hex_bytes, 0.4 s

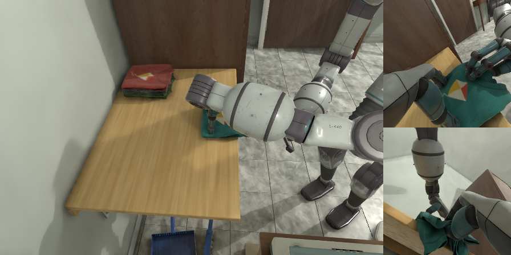R 134 681 698, -99 9 10, -9 -100 1, 3, tips 19 44 154, 25 66 155, 6 68 155. L 27 684 697, 0 100 1, -8 1 -100, 101, tips 21 3 154, 30 -119 155, 6 -118 155. Base. Camera 1491, -5 72 69, 100 7 0

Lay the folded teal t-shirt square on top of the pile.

800800800800800800FFF8008008008008008008008008007FF81364E7E17FA7A84B080573C80A80087C80E7FF8537F2800800800
